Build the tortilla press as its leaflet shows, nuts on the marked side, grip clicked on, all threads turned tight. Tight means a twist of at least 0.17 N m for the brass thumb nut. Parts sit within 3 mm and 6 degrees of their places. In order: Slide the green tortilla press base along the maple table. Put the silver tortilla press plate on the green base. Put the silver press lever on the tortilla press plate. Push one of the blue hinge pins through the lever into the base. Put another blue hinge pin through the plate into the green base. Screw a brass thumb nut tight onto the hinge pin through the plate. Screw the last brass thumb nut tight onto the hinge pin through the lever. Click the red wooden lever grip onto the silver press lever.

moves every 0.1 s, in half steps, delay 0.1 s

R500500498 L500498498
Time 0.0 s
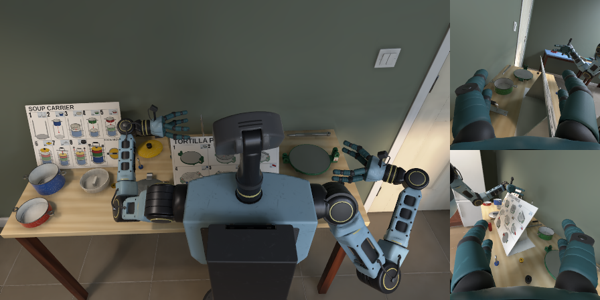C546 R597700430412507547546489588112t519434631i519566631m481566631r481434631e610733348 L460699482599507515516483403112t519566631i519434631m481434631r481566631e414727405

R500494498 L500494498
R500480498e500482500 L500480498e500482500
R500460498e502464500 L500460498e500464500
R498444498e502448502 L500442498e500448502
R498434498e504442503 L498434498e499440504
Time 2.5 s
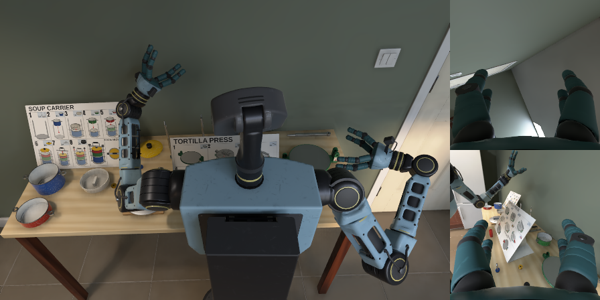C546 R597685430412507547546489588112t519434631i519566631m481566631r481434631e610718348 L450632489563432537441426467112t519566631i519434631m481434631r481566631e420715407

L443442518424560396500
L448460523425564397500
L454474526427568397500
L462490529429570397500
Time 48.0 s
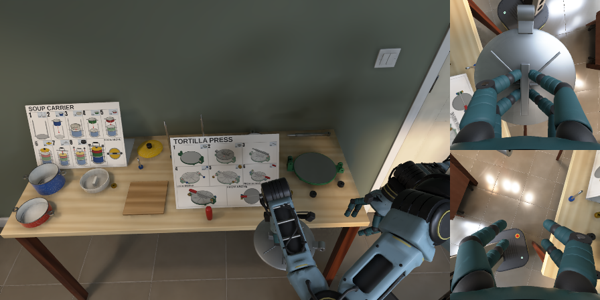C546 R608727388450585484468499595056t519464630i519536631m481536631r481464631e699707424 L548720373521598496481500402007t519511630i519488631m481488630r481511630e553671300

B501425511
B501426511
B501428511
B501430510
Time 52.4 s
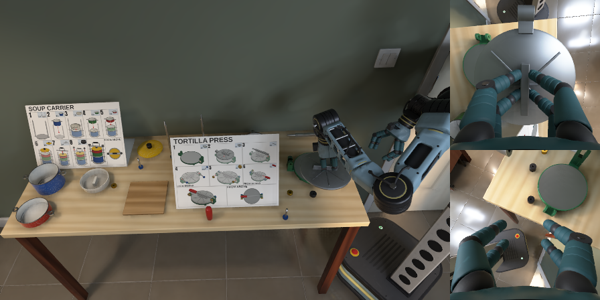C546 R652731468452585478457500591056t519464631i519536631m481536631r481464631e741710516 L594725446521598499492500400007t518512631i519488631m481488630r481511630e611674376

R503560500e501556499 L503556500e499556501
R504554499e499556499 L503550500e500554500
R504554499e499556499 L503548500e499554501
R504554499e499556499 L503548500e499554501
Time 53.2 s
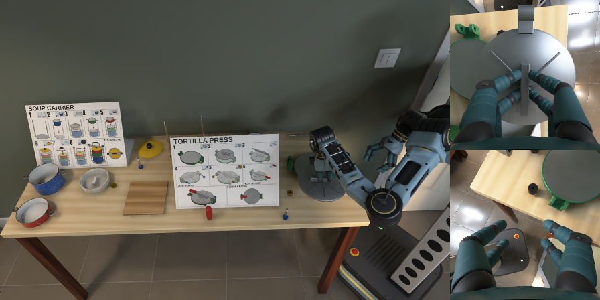C546 R652748468452585478457500591056t519464630i519536631m481536631r481464631e741728516 L594742446521598499492500400007t518512631i519488631m481488630r481511630e611691376

Li500539472r500462470
hold
hold
R497504508t500493500i500507500m500507500r500493500 L504490513
R488508519 L505486528
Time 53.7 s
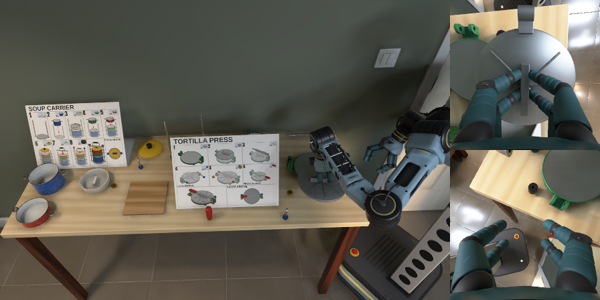C546 R652749468452585478457500591056t519464631i519536631m481536631r481464631e741730516 L594742446521598499492500400007t518512631i519488631m481488630r481511630e611693376

R473514539 L508484558
R462522555 L510486584e432456559
R451526568 L510496604e442506585
R445530573 L510512622e464564611
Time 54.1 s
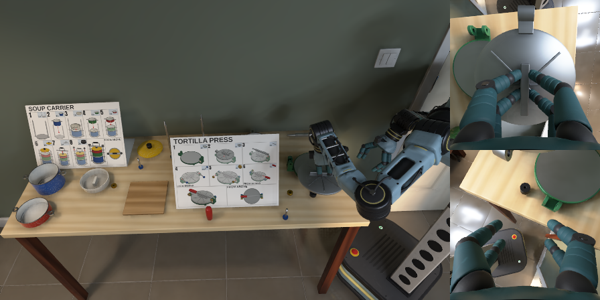C546 R648751474452585478457500590069t519458631i519543631m481542631r481457631e740729518 L595741455521598498492500400007t518512631i519488631m481488630r481511630e605688381

R448526568 L510528630
R460520554 L515544626
R475514537 L515548604501502501500
R487508521499500501500 L513544570
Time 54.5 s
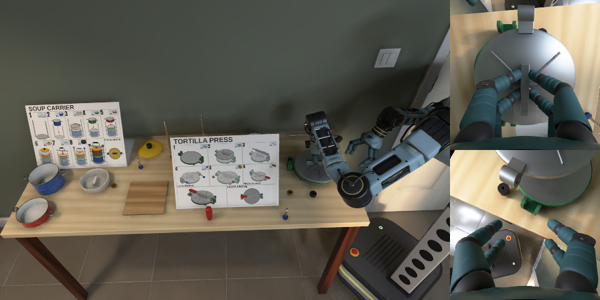C546 R639756484452585478457500590069t519457631i519543631m481543631r481457631e737727521 L596747474522598498493499400007t518512631i519488631m481488630r481511630e600700399

L510532540
L507520519
R503498500 L504510507
hold
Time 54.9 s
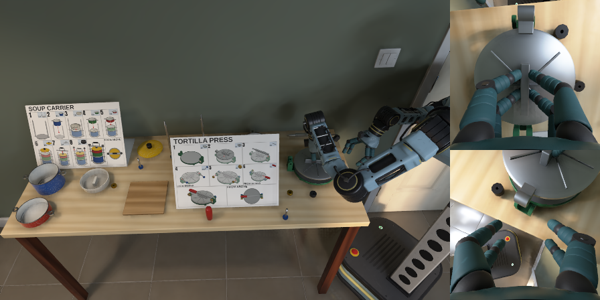C546 R638757486452585477457500590069t519457631i519543631m481543631r481457631e736726521 L597753481522598498492500400007t518512631i519488631m481488630r481511630e601705408

hold
hold
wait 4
L503492500501500499500
L504492502500500497500
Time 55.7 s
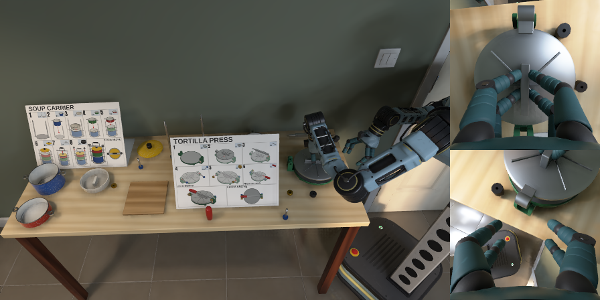C546 R638756486452585477457500590069t519457631i519543631m481543631r481457631e736726522 L597754481521598498492500400007t518512631i519488631m481488630r481511630e602706408

L504490502
L504490502
hold
hold
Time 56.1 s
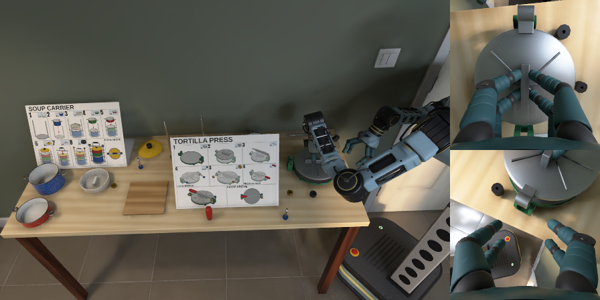C546 R638756486452585477457500590069t519457631i519543631m481543631r481457631e736726522 L597753482523597498492500400007t518512631i519488631m481488630r481511630e601706408

hold
L503492500500500500500
hold
hold
L503494500
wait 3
L503496500
hold
L503496500500498500500m500539470
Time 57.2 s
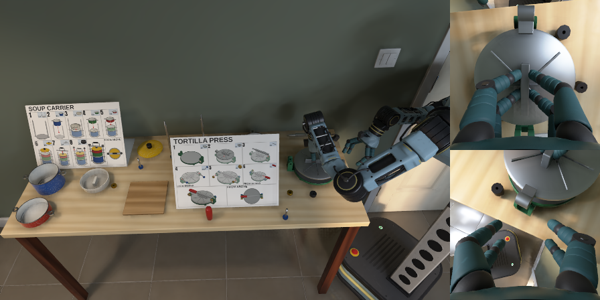C546 R638756486452585477457500590069t519457631i519543631m481543631r481457631e736726522 L597753482523597498492500400007t518512631i519488631m481488630r481511630e601706408

L503496500
L503498500
hold
L503498500
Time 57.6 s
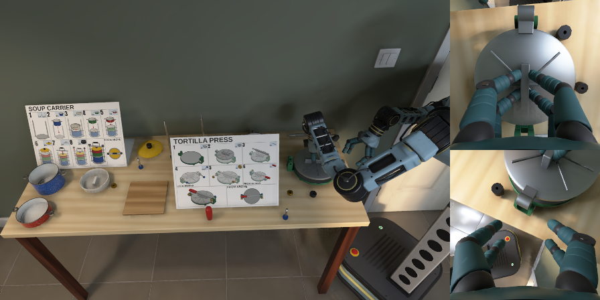C546 R638756486452585477457500590069t519457631i519543631m481543631r481457631e736726522 L597754482523597498493500400007t518512631i519488631m481488630r481511630e602706408

L503498497
hold
hold
L503496497
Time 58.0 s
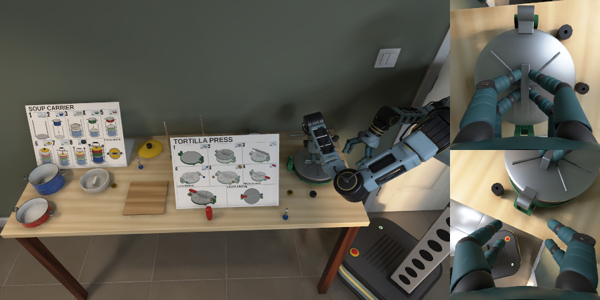C546 R638756486452585477457500590069t519457631i519543631m481543631r481457631e736726522 L597754482523597498493500400007t518512631i519488631m481488630r481511630e602706408

hold
L503496500
L503496503
L503496503
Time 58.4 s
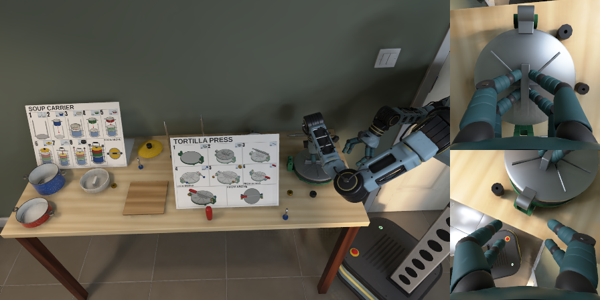C546 R638756486452585477457500590069t519457631i519543631m481543631r481457631e736726522 L597755482523597498493500400007t518512631i519488631m481488630r481511630e602706408

hold
L503496500
L503496497
L503498497
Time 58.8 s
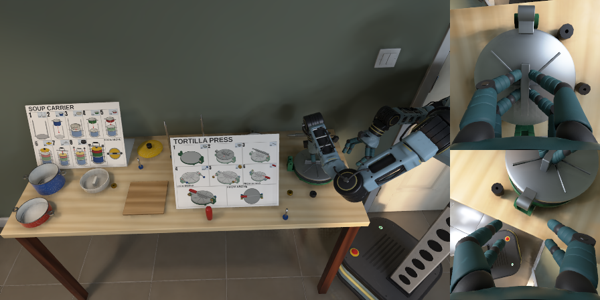C546 R638756486452585477457500590069t519457631i519543631m481543631r481457631e736726522 L597755482523597498493500400007t518512631i519488631m481488630r481511630e602707409

L503498497
L501500499
L503500500
L503502500
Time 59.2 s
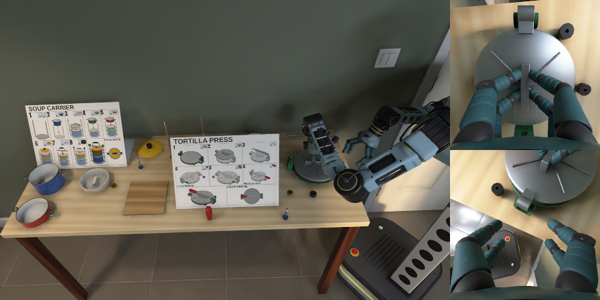C546 R638756486452585477457500590069t519457631i519543631m481543631r481457631e736726522 L597756482523597498493500400007t518512631i519488631m481488630r481511630e602707408

L503504500
L503508500
L501508499
L501506499
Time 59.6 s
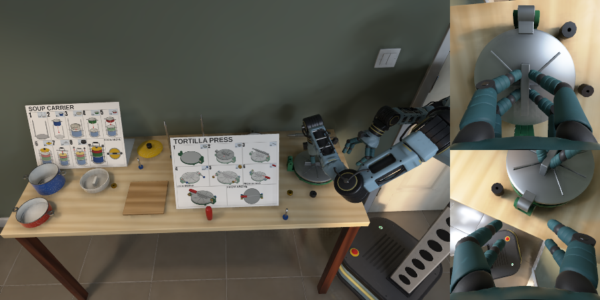C546 R638756486452585477457500590069t519457631i519543631m481543631r481457631e736726522 L597758482523597498493500400007t518512631i519488631m481488630r481511630e602707408

hold
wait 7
L504494499
hold
L504496499
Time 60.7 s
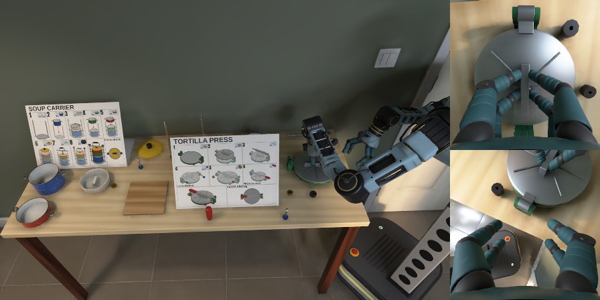C546 R638756486452585477457500590069t519457631i519543631m481543631r481457631e736726522 L597759482523597498493500400007t518512631i519488631m481488630r481511630e603707408

L503498500
hold
hold
hold
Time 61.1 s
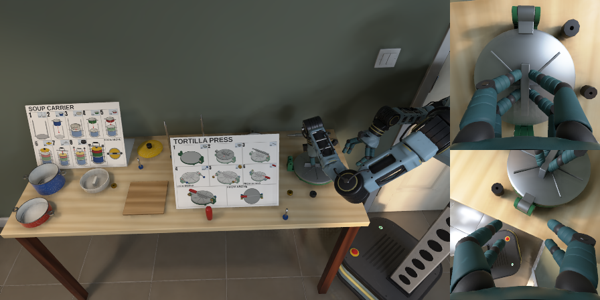C546 R638756486452585477457500590069t519457631i519543631m481543631r481457631e736726522 L597760482523597498493500400007t518512631i519488631m481488630r481511630e603708408

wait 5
L503500500t500487495i500522490m500523488r500478488
Lt500501500i500501500m500501500r500501500
Lt500502500i500498500m500498500r500502500
Lt500504500i500496500m500496500r500504500
Lt500510499i500489499m500489500r500510500
Lt500515499i500485499m500484500r500516500
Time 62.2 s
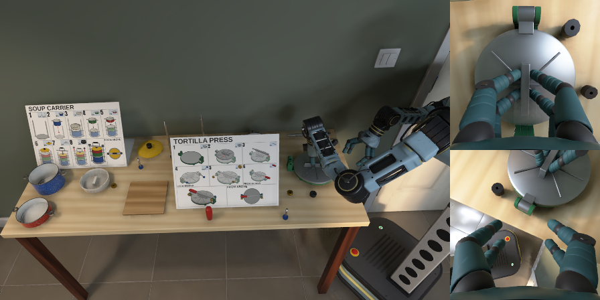C546 R638756486452585477457500590069t519457631i519543631m481543631r481457631e736726522 L597760482523597499493500400013t518515631i519486631m481486630r481514630e603708408

Lt500511500i500489500m500482500r500517500
Lm500484500r500515500
Lt500500501m500489500r500511500
hold
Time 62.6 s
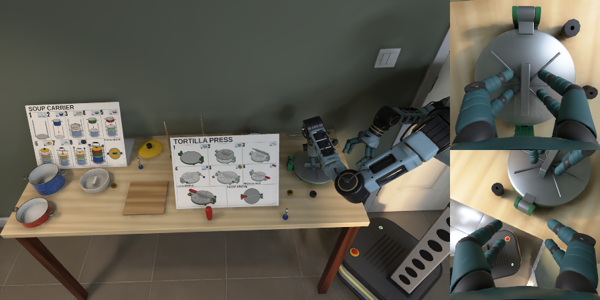C546 R638756486452585477457500590069t519457631i519543631m481543631r481457631e736726522 L597760482523597498493500400038t518528631i519474631m481470630r481530630e603708409

Lm500497500r500503500
Lm500500501r500500501
L501498499m500502501r500498501
L501496499m500503501r500497501
L501494499m500504501r500495501
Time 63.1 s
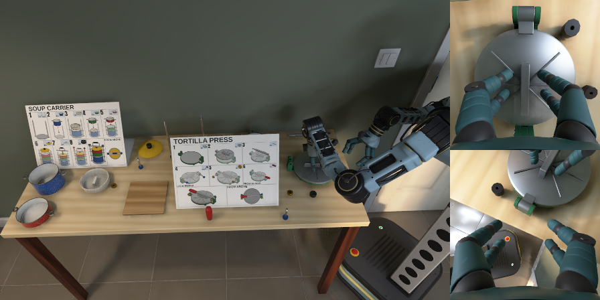C546 R638756486452585477457500590069t519457631i519543631m481543631r481457631e736726522 L597760482523597498493500400037t518527631i519473631m481465631r481535631e603708408

L503490500m500505500r500495500
L503482500m500505500r500495500
L503472500m500505500r500496500
L503460497
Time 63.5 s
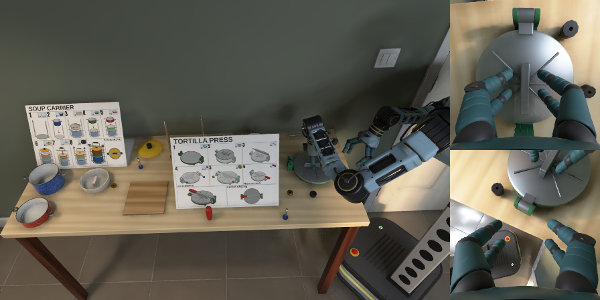C546 R638756486452585477457500590069t519457631i519543631m481543631r481457631e736726522 L597758482523597498493500400037t518527631i519473631m481470631r481529631e603707408

L501450499
L501450499
L503458500
L503472500
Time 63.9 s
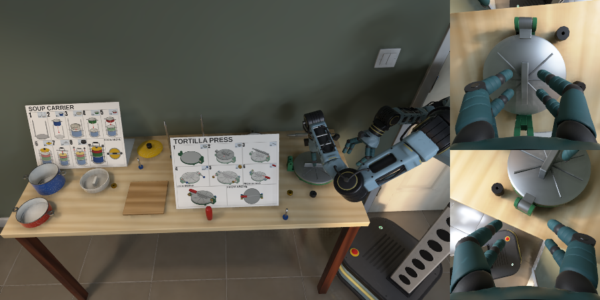C546 R638756486452585477457500590069t519457631i519543631m481543631r481457631e736726522 L597751482523597499493500400037t518527631i519473631m481473631r481527631e601706408

hold
L503492500
hold
hold
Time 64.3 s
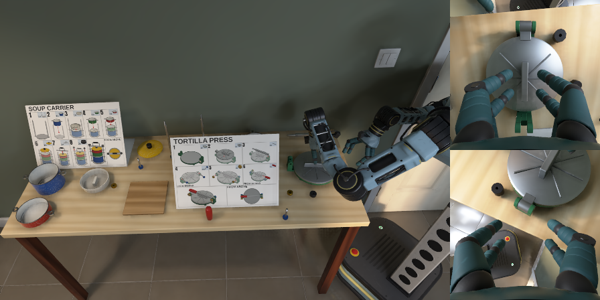C546 R638756486452585477457500590069t519457631i519543631m481543631r481457631e736726522 L597749482523597498493500400037t518527631i519473631m481473631r481527631e601705409

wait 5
L504500507504508502500t500497499i500504499m500505499r500496499
L505502520506516503500t500491497i500513496m500514496r500486496
L507504543511532506500t500496499i500506499m500506499r500494499
L509508565515548508500t500490498i500514496m500514496r500486496
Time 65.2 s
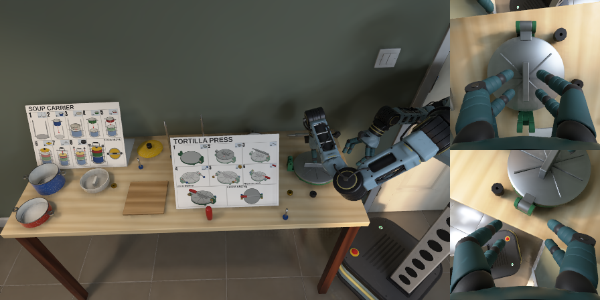C546 R638756486452585477457500590069t519457631i519543631m481543631r481457631e736726522 L597749483523597499490501401031t518524631i519476630m481477631r481524631e601705409

L511512588519566512500t500502502i500496502m500495502r500504502
L515516604521578513500
L515516612524586516500
L516516617522588518500m500496501
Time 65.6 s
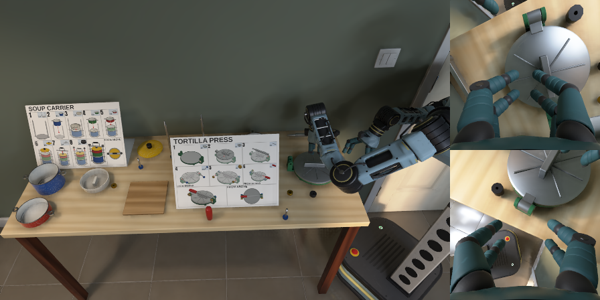C546 R638756486452585477457500590069t519457631i519543631m481543631r481457631e736726522 L598751495518598501460508409023t518520631i519481630m481481630r481519630e601707419

L516516617522590520500t500501500
L516516617521590522500
L516516617518590522500
L515516615518588522500
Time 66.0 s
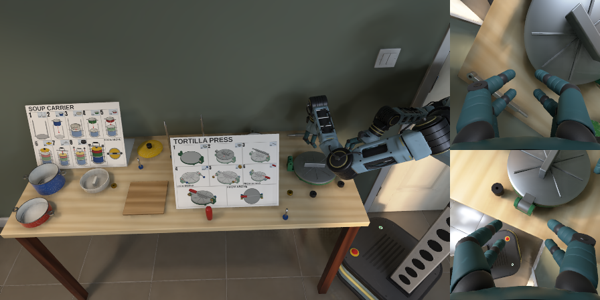C546 R638756486452585477457500590069t519457631i519543631m481543631r481457631e736726522 L600754513511599505422512439029t518523631i519477631m481477631r481523631e602707434

L515514609515584522500
L513514598514574520500
L510510575511558517500
L507506551508540512500
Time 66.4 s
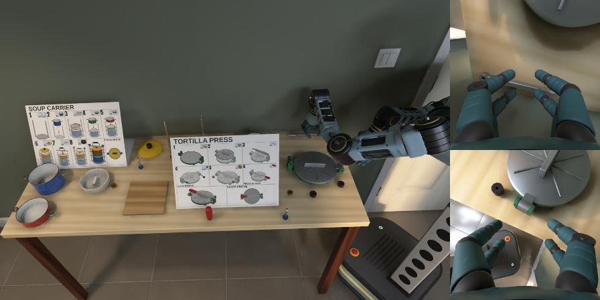C546 R638756486452585477457500590069t519457631i519543631m481543631r481457631e736726522 L602757531504599509402505481030t518523631i519477631m481477631r481523631e606704449

L505502528504522507500
hold
L503500503503504503500
L503500500501502501500
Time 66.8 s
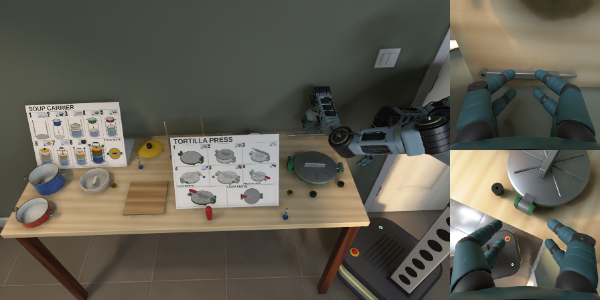C546 R638756486452585477457500590069t519457631i519543631m481543631r481457631e736726522 L602757537501599512400501499030t518523631i519477631m481477631r481523631e608702454

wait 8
L500498497
hold
hold
L501500499
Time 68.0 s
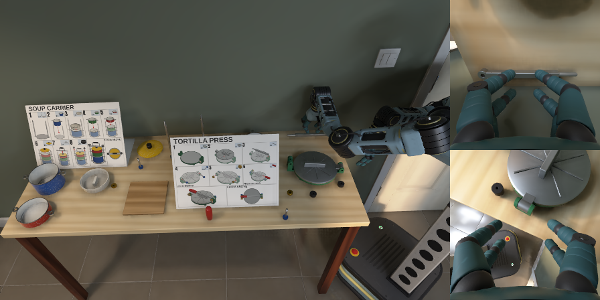C546 R638756486452585477457500590069t519457631i519543631m481543631r481457631e736726522 L602758538500599512400500500030t518523631i519477631m481477631r481523631e608702454

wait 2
L501508501
L501516504
L500530508
L500540511
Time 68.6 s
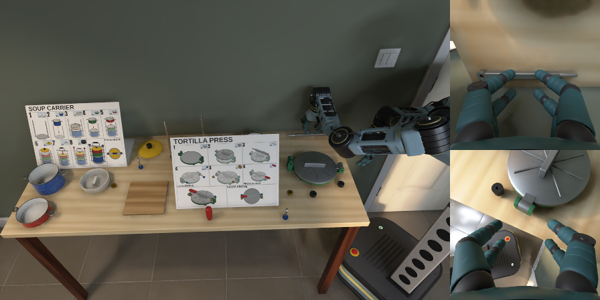C546 R638756486452585477457500590069t519457631i519543631m481543631r481457631e736726522 L602759538500599512400500500030t518523631i519477631m481477631r481523631e608702455

L498542510501498501500
L500538506
L501530501
L501522499
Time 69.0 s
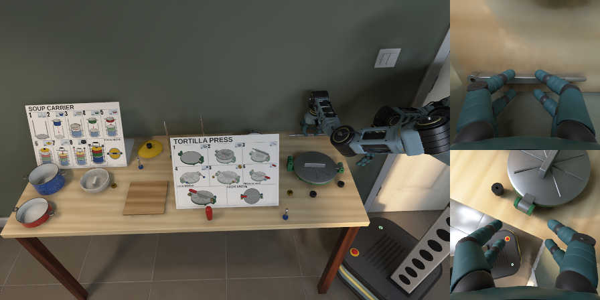C546 R638756486452585477457500590069t519457631i519543631m481543631r481457631e736726522 L602765540500599512400500499030t518523631i519477631m481477631r481523631e611703457

hold
hold
L502502493
L503502486
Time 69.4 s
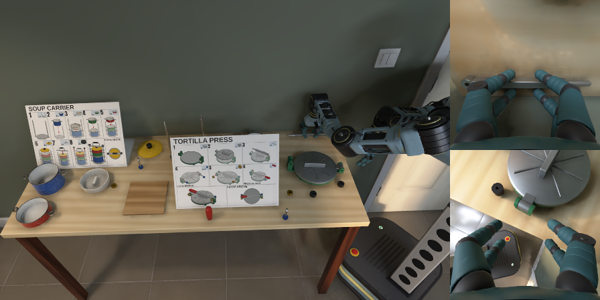C546 R638756486452585477457500590069t519457631i519543631m481543631r481457631e736726522 L602768540500599513400500499029t518523631i519477631m481477631r481523631e611704457

L501502475
L502502465
L501502458
L503502456
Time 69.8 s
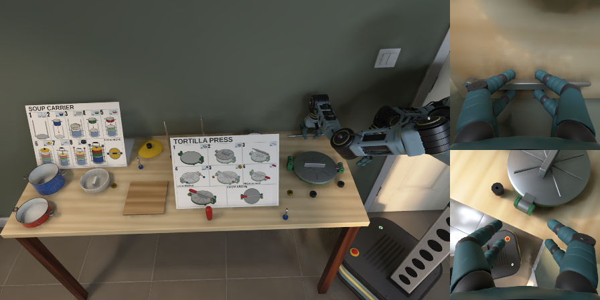C546 R638756486452585477457500590069t519457631i519543631m481543631r481457631e736726522 L602768537499599513400500499029t518523631i519477631m481477631r481523631e610705454

L501502458t500501500
L501502458
L501502463
L501502469
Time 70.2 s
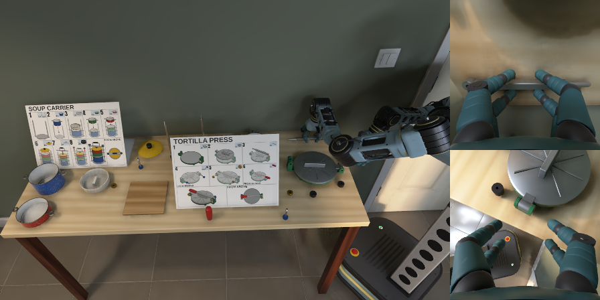C546 R638756486452585477457500590069t519457631i519543631m481543631r481457631e736726522 L602768531499599513400499499030t518523631i519477631m481477631r481523631e607707447

L501498480t501500500
L502494490i500499501
L500482497499496499500
L501470501499490499500i500499500
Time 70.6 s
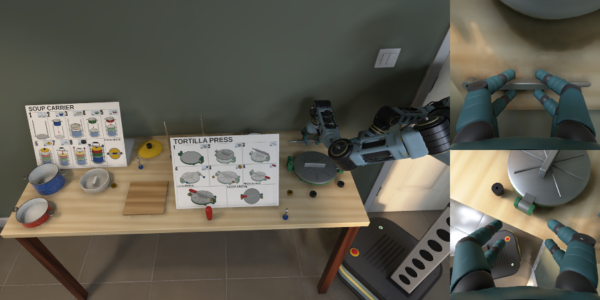C546 R638756486452585477457500590069t519457631i519543631m481543631r481457631e736726522 L602768527500599513400500499030t519523631i519477631m481477631r481523631e606707444

L500464503499474499500t499500500
L497466503497454497500
L494472503496434496500i500501500
L491476503495418494500
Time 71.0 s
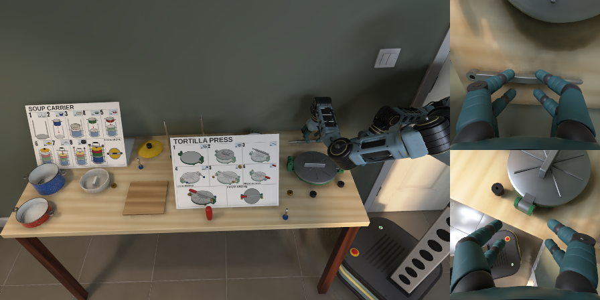C546 R638756486452585477457500590069t519457631i519543631m481543631r481457631e736726522 L601763527499599512401501488031t519523631i519476631m481477631r481523631e605707444

L492482500495410494500
L492484500493408496500
L492484500493408496500
L490484501493406496500
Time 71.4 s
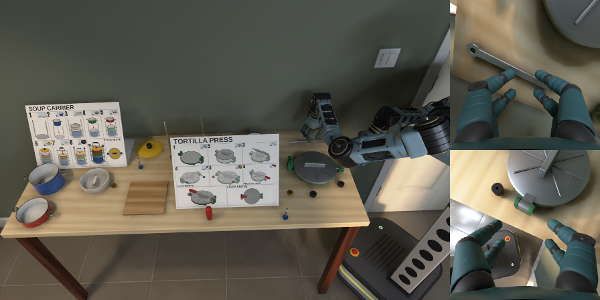C546 R638756486452585477457500590069t519457631i519543631m481543631r481457631e736726522 L600760528498600508417503445030t518523631i519477631m481477631r481523631e607707447

L490484501495406494500
L490484501495406494500
L492484500496408496500
L493484501496414496500
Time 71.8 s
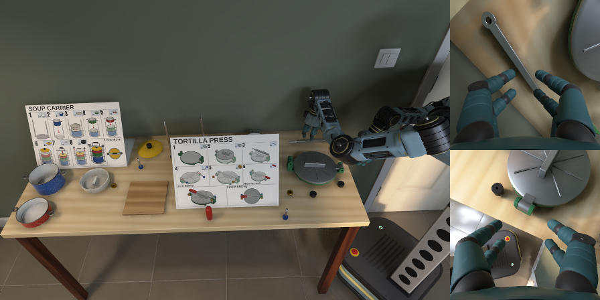C546 R638756486452585477457500590069t519457631i519543631m481543631r481457631e736726522 L598758528498600503455502411030t518523631i519477631m481477631r481523631e609707450

L494488500496430496500
L496490501497450497500
L497494500497470500500
hold
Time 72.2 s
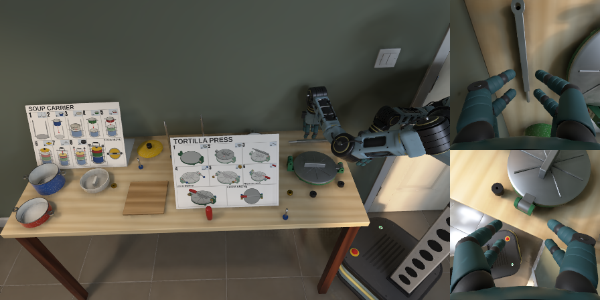C546 R638756486452585477457500590069t519457631i519543631m481543631r481457631e736726522 L597756528500600501494501400030t518523631i519477631m481477631r481523631e611708453

hold
L501498499500498500500
hold
hold
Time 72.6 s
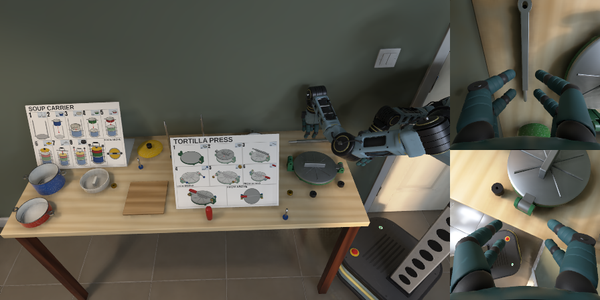C546 R638756486452585477457500590069t519457631i519543631m481543631r481457631e736726522 L596756528500600500501500400030t518523631i519477631m481477631r481523631e611707453

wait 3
L501504499
L501510499
L499520499
L497530500500498500500
L497542500
